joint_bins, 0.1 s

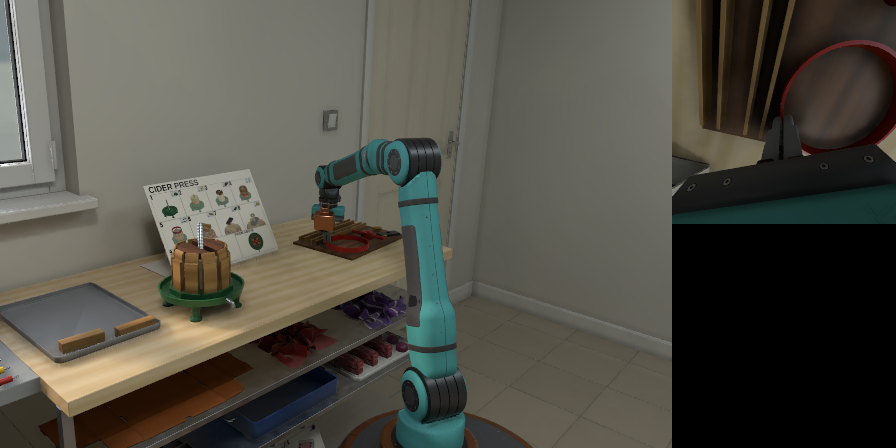R joints 18 13 98 0 70 -148, 734 -220 33, 0 1 -100, -77 -64 0, 2. Base. Camera -733 1117 671, 70 -66 -28, -68 -74 4

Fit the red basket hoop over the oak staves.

126 126 127 129 131 135 1 128 128 128
